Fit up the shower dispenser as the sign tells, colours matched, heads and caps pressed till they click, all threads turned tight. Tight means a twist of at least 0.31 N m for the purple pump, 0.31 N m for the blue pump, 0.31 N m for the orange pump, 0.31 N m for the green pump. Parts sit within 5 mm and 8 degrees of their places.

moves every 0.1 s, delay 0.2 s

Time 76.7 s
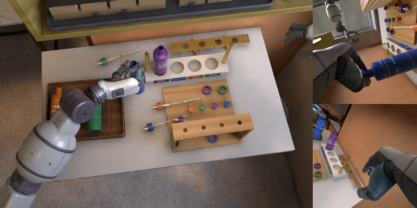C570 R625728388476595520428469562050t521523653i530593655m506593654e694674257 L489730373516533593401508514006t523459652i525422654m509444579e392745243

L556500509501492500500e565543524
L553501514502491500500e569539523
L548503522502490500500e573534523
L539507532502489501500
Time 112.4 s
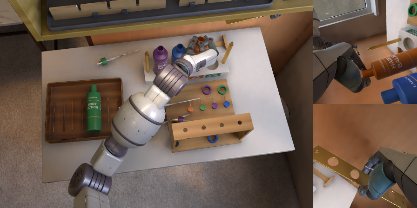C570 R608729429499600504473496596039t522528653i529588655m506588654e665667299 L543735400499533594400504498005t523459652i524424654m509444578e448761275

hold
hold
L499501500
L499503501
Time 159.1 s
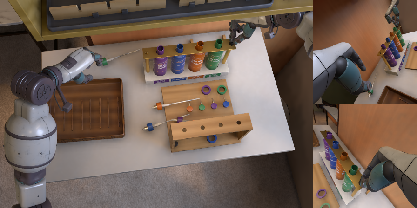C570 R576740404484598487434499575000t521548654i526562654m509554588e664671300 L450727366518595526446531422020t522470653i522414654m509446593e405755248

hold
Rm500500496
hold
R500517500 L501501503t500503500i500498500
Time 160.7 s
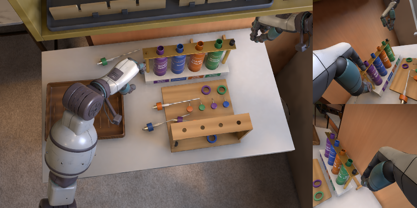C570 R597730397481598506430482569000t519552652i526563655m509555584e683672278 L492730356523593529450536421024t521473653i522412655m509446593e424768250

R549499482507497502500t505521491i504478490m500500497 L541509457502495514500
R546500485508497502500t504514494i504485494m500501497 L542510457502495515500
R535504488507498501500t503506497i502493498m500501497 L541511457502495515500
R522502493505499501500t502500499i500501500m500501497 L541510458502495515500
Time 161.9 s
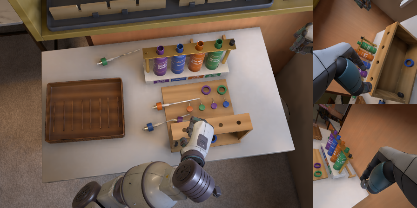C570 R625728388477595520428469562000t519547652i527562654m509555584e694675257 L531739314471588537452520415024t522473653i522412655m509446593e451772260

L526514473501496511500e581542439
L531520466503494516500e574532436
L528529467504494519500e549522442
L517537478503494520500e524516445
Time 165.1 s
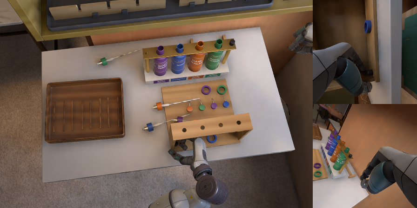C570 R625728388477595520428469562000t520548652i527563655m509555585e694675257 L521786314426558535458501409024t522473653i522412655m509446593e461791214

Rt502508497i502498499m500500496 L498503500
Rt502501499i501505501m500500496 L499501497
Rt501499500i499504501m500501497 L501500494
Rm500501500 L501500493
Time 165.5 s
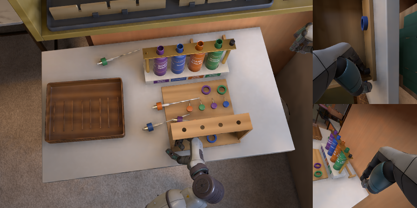C570 R625728388477595520428469562000t519550651i528562654m509555582e694675257 L520788315426558535458501409024t522473653i522412654m509446593e460791213

Rt501505498i501495498m500500503 L501500493e497500499
Rt503519493i503480491m500499504 L501500495
Rt501493502i499504501m500499511 L500500497
Rt500491502 L500500499
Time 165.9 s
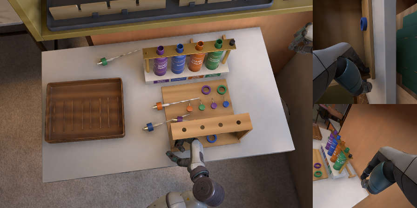C570 R625728388477595520428469562000t519550650i529564655m509555582e694675257 L520787312426558535458502409024t522473653i522412654m509446593e459791212

Rt501490503 L502500501
Rt501496501i496502500 L504500502
Rt501499501 L505500503
Ri499498500 L505500504
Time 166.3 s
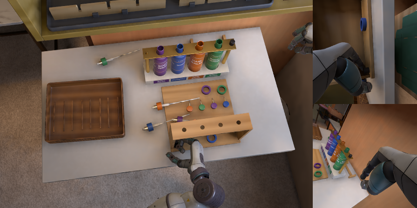C570 R625728388477595520428469562000t520545652i527568656m509554592e694675257 L521787312426558535458502409024t522473653i522412654m509446593e459791212

Rt500501501 L505500504
Rt500502501 L504500503
Rt501503500i500498499
Rt501504500 L501500501
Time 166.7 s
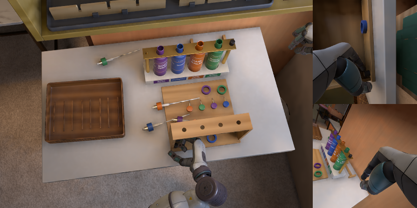C570 R625728388477595520428469562000t520544653i526567656m509554592e694675257 L523787313426558535458501409024t522473653i522412654m509446593e461792213

Rt500504500i499500500
Rt500504500i499499500
Rt501510497i501489496m500500499
Rt503523491i504475490m500500496 Lt500496500i500502500
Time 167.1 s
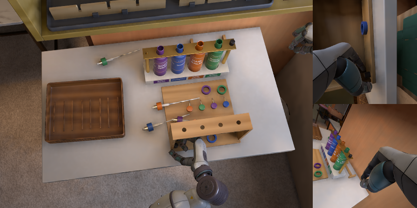C570 R625728388477595520428469562000t521548653i525566655m509554592e694675257 L523787314426558535458501409024t522473653i522412654m509446593e462792214

Rt503518493i504481493 Lt500495500i500504500
Rt502509497i502490497m500500496
Rt500500499i498500500m500500496 Lt500493499i501507499m500500499
Rt499500499i496503500m500500496 Lt499500500i500500501m499500500
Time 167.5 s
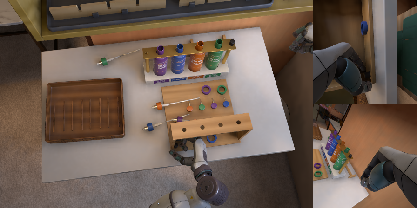C570 R625728388477595520428469562000t522550653i530563655m509554589e694675257 L523787314426558535458501409019t522469653i523414654m509446593e462792214

Rt500503499i499501500m500500499 Lt500496499i500504499m500500499
Rt500504499i500498499 L500500500500499500500t501486497i502513497m500500497
L500500500500497501500t500501500i500499500m500500501
L501500501500493501500t500504501m500500501
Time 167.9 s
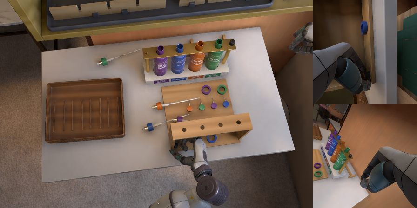C570 R625728388477595520428469562000t521549653i526566655m509554585e694675257 L523787314426558535458501409013t522466652i523419654m509446592e462792214

L501500502501489501500t499508502i498491502
L502500502501488501500t500503501i500497501
L501500501500490501500i500499500
L501499500500494501500
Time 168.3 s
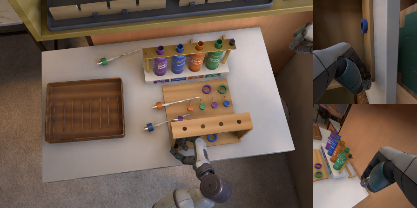C570 R625728388477595520428469562000t520549653i526565655m509554586e694675257 L523787314422557527469502405017t521468653i523416655m509446593e470792215

hold
hold
hold
hold
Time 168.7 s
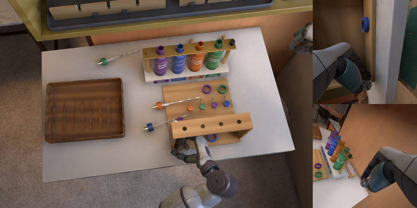C570 R625728388477595520428469562000t520549653i526565655m509554586e694675257 L523787314420556521476502403017t521468653i523416655m509446593e473792215

hold
hold
hold
Lt500497500i500501500
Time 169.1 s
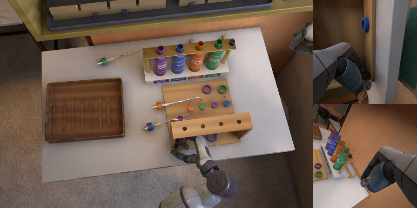C570 R625728388477595520428469562000t520549653i526565655m509554586e694675257 L523787314420556521476502403017t521468653i523416655m509446593e473792215

Lt500494500i500505500
hold
Lt500495500i501505500
Lt500495500i501505500
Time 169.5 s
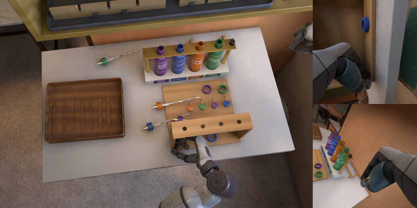C570 R625728388477595520428469562000t520549653i526565655m509554586e694675257 L523787314420556521476502403010t522463653i523420655m509446593e473792215

Lt500495500i501505500
Lt500495500i500505500
Lt500496499i500504499
Lt501489496i502511496m500500497
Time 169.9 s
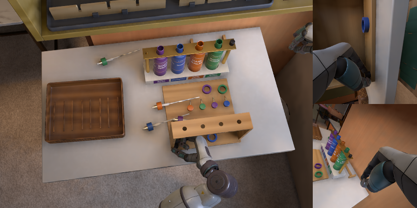C570 R625728388477595520428469562000t520549653i526565655m509554586e694675257 L523787314420556521476502403004t522459654i524424655m509446593e473792215

Lt502481493i503518493m500501496
Lt502480493i503519493m500500496
Lt502480493m500500496
Lm500500496
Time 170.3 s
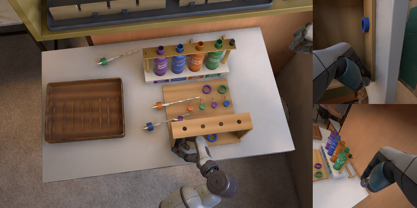C570 R625728388477595520428469562000t520549653i526565655m509554586e694675257 L523787314420556521476502403001t521457653i524426654m509446589e473792215

Rt500502499 Lm500500496
Ri500498499 Lm500500496
hold
L500499497m500500496
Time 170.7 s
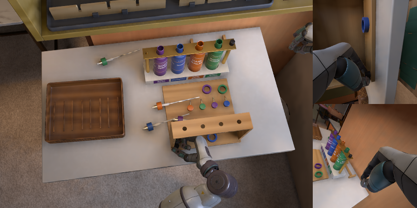C570 R625728388477595520428469562000t520549652i526565655m509554586e694675257 L523787314420556521476502403001t521457653i524426654m509446584e473792215

L501497490
L502495481e498501492
L502493473t503481494m500499498e497502488
L502482475e502501492
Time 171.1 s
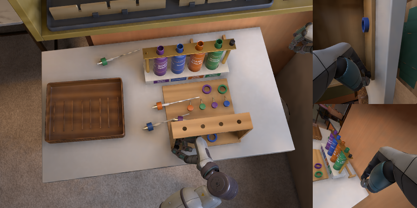C570 R625728388477595520428469562000t520549652i526566655m509554586e694675257 L524787311420556521475501403001t521457653i524426654m509446580e473793214

L504467483e515500498
L506452492e534500497
L508446494e546500496
L509443494e533496523
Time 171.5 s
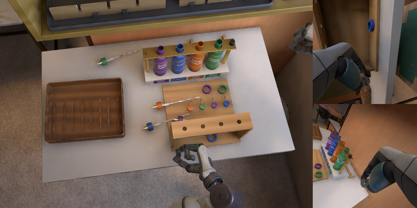C570 R625728388477595520428469562000t520549652i526566655m509554586e694675257 L525777302420556522475502403001t521457653i524426654m509445579e474793211

L509442495e516490555
L506443500e521488555
L504444506499499500500e539488535
L502445514e547486526
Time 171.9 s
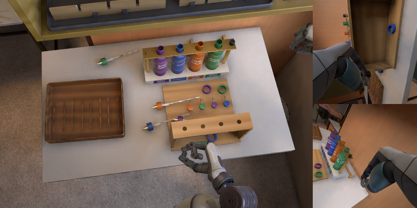C570 R625728388477595520428469562000t520549652i526566655m509554586e694675257 L528752300420556522475502403001t521457653i524426654m509445579e488790225

L499448523e540482532
L494458534500499501500e526482539
L489466544e512481545
L486474550e498480548
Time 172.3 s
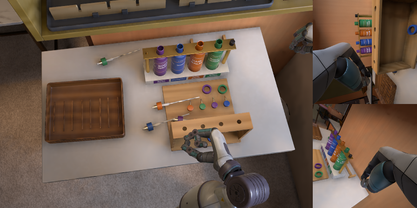C570 R625728388477595520428469562000t520549652i526566655m509554586e694675257 L528731309420557520476501403001t521457653i524426654m509445579e504784237

L485479552e488480549
L484482553501500500500t504481494e481479548
L484483553e477478547
L484483554501500500500e473475547
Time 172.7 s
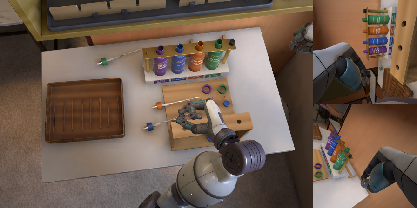C570 R625729388477595520428469562000t520549652i526566655m509554586e694676257 L522722329420556519477500403001t521457653i524426654m509445579e502776257

L483484554e469473546
L483484554e466469545
L483484554e462466544
Rt501503500 L484483554501500499500e459461544
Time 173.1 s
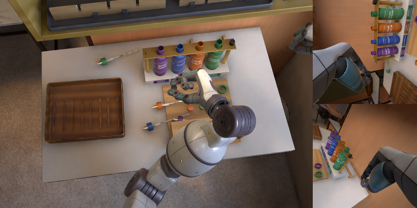C570 R625728388477595520428469562000t520549652i526566655m509554586e694675257 L516715351419556518478500402001t522457653i524426654m509445579e491764276

L484484554e457457542
Rt501503499 L483484554e464459536
L482484554e476465527
L483484553e485468522
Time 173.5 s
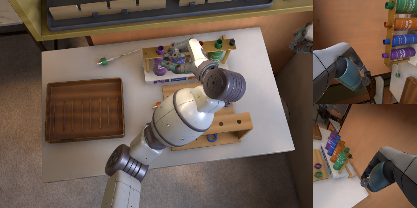C570 R625728388477595520428469562000t520550653i526566655m509554586e694675257 L510708372419556518479501402001t522457653i524426654m509445579e476748292

L484483553501500500500e491470520
L483485554e496472518
L483486555e500473516
L483487555e498471515
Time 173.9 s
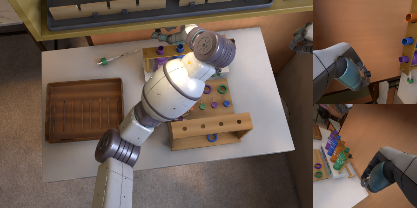C570 R625729388477595520428469562000t520550652i526566655m509554586e694676257 L503701393419556516480500402001t522457653i524426654m509445579e473735301

L482493554e489466517
L481507545501500500500e485477511
L482526528e486499500
L487544506501500499500e487523488
